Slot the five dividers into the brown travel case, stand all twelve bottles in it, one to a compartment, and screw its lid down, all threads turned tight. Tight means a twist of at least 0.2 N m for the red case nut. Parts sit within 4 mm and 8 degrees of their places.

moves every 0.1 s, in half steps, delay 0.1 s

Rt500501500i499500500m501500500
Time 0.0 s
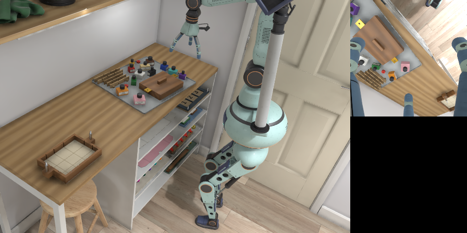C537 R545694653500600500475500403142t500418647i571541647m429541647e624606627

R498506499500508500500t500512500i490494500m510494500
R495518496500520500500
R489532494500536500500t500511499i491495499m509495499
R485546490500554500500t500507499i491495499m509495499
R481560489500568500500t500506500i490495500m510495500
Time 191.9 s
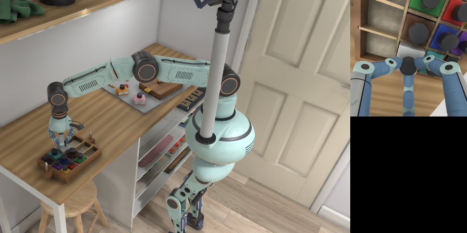C537 R418759529501600500430501429022t500480645i516509645m484509645e495670557

R499508502
R500508500
R500510500
R500506500t500507497i491494495m510494495
Rt500501500i499500500m500500501
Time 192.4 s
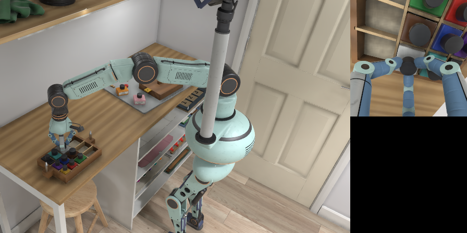C537 R418761529501600500430500429023t500480645i517510645m484509645e495671557

Rt500498500i502501500m498501500
Rt500498500
hold
R500500500
hold
R500488500t500498502i503502502m497502502
R501470503
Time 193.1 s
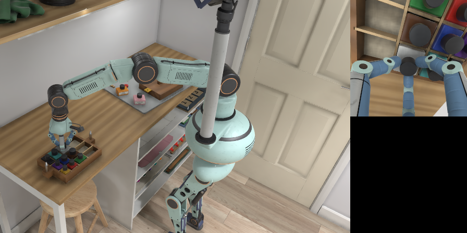C537 R418760529501600500430501429028t500477645i519511645m481510645e495671557

R510460525500506500500
R523466564500514500500t500499500
R535476596500518500500
R542490616500522500500
R546498624501526498500
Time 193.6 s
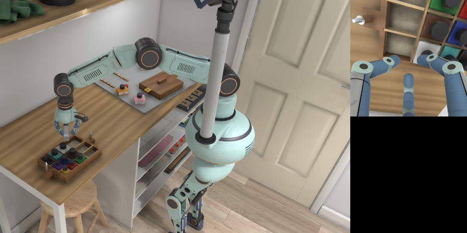C537 R423753545500600499422500437033t500475647i521512647m479512647e499650568

R547500626501526498500
R545500626501524498500
R545500626503524499500
R547500626503526499500
R547500624500526500500
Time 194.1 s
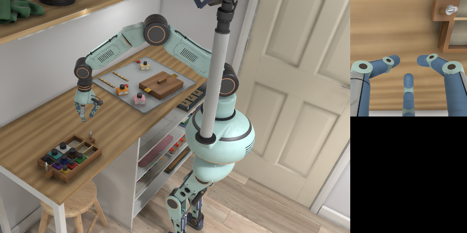C537 R436753580501600500409500457033t500475647i521512647m479512647e506637586

R546500624500526500500
R546500628503526499500
R545500626503526499500
R546498624501524498500
R545498626501524498500
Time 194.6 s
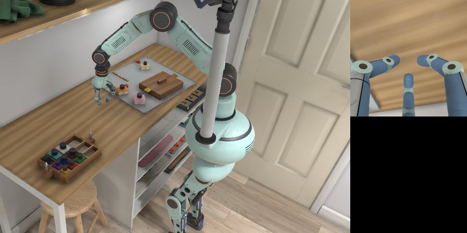C537 R450753618500600499401500483033t500475647i521512647m479512647e512631604

R545500626503526499500
R546500624502526501500
R547500624502526501500
R547500626502526501500
R545500626501524498500
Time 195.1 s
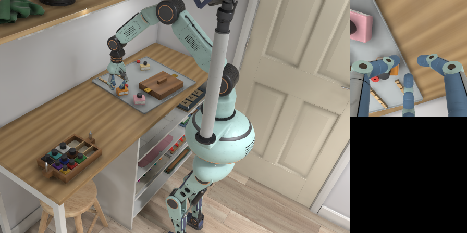C537 R461753649500600499400500506033t500475647i521512647m479512647e519632621

R545500626501524498500
R546500624502526501500
R547500624502526501500
R545500626503526499500
R545500626503526499500
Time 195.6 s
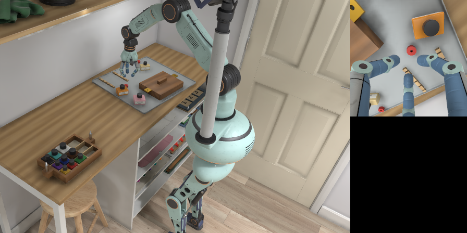C537 R474753684500600499404500530033t500475647i521512647m479512647e526640638

R546500624502524501500
R547500624502524501500
R547500624502526501500
R544500617502524501500
R537502606502522501500
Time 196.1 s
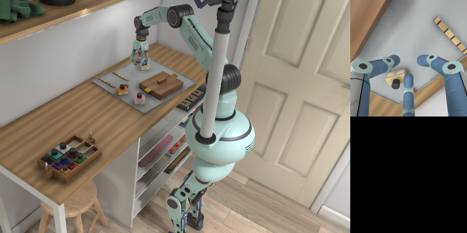C537 R487753721500600499415500553033t500475647i521512647m479512647e533656655

R529508581503516499500
R519516552503510499500
R509514527502506501500
R503506510
hold
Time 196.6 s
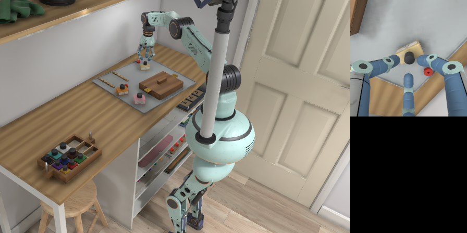C537 R492756734500600500421500561033t500475647i521512647m479512647e535670662

hold
R498500499500500500500
R498504499
R497518501
R497534503t500506500i495497500m505497500
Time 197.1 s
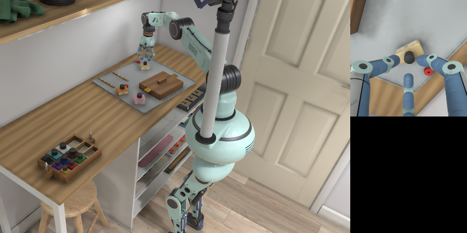C537 R492756734500600500421500561033t500475647i521512647m479512647e535671662

R497540501t500504499i498499499m502499499
R499534502t500508497i490494495m510494495
R500520500t500504500i496497500m504498500
Ri498499501m502499501
Rt500499500i500500501m501500500
